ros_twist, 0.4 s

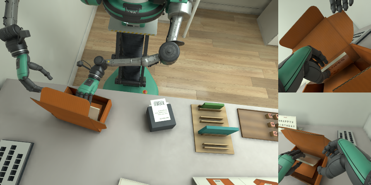R 493 -323 1051, 10 61 -78, 99 -15 1, 40, tips 15 20 124, 21 75 125, 4 74 125, -13 74 122, -27 77 109. L 535 -188 937, 66 -13 -74, -71 23 -67, 19, tips 15 -29 124, 21 -64 125, 4 -63 125, -13 -61 122, -27 -61 109. Base. Camera 815 67 1689, -45 1 -89, -9 99 6

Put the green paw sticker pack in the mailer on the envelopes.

right_twist: {linear: {x: 0.000, y: 0.000, z: 0.000}, angular: {x: 0.00, y: 0.00, z: 0.00}}
right_gripper: {position: 0.040}
right_thumb: {thumb_x: 0.000, thumb_y: 0.000, thumb_z: 0.000}
right_index: {index_x: 0.000, index_y: 0.000, index_z: 0.000}
right_middle: {middle_x: 0.000, middle_y: 0.000, middle_z: 0.000}
right_ring: {ring_x: 0.000, ring_y: 0.000, ring_z: 0.000}
right_little: {little_x: 0.000, little_y: 0.000, little_z: 0.000}
left_twist: {linear: {x: 0.000, y: 0.000, z: 0.000}, angular: {x: 0.00, y: 0.00, z: 0.00}}
left_gripper: {position: 0.036}
left_thumb: {thumb_x: 0.000, thumb_y: 0.008, thumb_z: 0.002}
left_index: {index_x: 0.000, index_y: -0.009, index_z: 0.000}
left_middle: {middle_x: 0.000, middle_y: -0.007, middle_z: 0.000}
left_ring: {ring_x: 0.000, ring_y: -0.012, ring_z: 0.000}
left_little: {little_x: -0.001, little_y: -0.020, little_z: 0.000}
cmd_vel: {linear: {x: 0.000, y: 0.000}, angular: {z: 0.000}}
